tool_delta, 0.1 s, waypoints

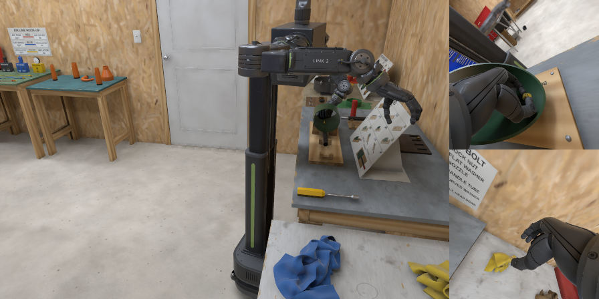R 490 342 878, 19 98 -10, 88 -21 -43, 45, tips 12 11 105, 18 67 105, 3 68 105, -11 68 102, -23 70 92. L 534 659 1719, 0 100 -1, 98 0 19, 4, tips 20 -26 90, 16 -48 91, 5 -36 55, -8 -34 49, -17 -34 45. Base. Camera 1595, -1 43 90, 100 3 0

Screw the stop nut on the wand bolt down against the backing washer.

R498501502500500500499t500499500m500500500r500500500l500501500 L503501499501501542496t494489495i502509495m500499498r500499499l500500499 B501500500
